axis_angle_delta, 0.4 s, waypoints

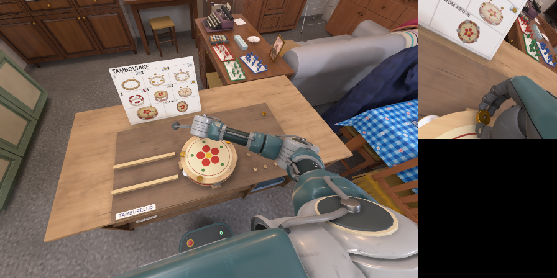R 557 -102 78, -1 1 -100, 95 -30 -1, 17, tips 16 31 124, 25 64 125, 6 63 125, -11 43 56, -22 41 51. Base. Camera 121 -22 722, 52 -14 -84, -27 -96 0

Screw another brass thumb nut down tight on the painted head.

position: 0.0 0.0 -0.1; rotation: -0.01 0.00 -1.00 49.0; gripper: 0.2; thumb: 0.2 1.6 -0.5; index: -0.2 -1.1 -0.3; middle: 0.0 -0.7 -0.3; ring: 0.0 0.0 0.0; little: 0.0 0.0 0.0
base: 0.0 0.0 0.0
